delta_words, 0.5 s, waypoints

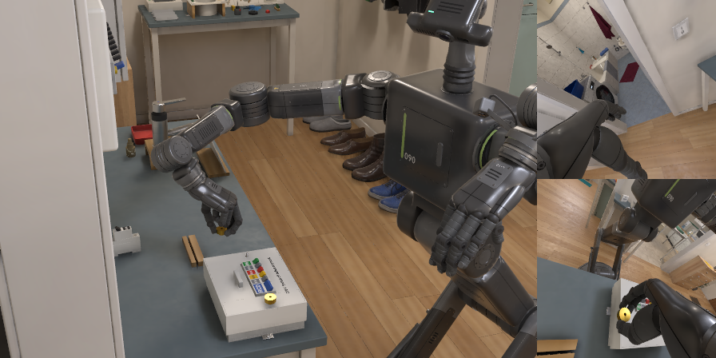R -106 860 1445, 0 100 1, 99 0 -11, 16, tips 15 31 124, 24 62 125, 6 62 125, -10 42 56, -22 42 51. L 289 544 864, 0 100 1, 85 0 52, 96, tips 15 12 123, 21 -106 124, 4 -106 125, -13 -107 122, -28 -104 102. Base. Camera 991, 0 45 89, 100 -1 0

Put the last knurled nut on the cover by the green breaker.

R right 60 down 24 near 29 ccw 23 tipright 1 close 14t501521493i498488496m500490496r499500501l501499501 L near 1 B500500500
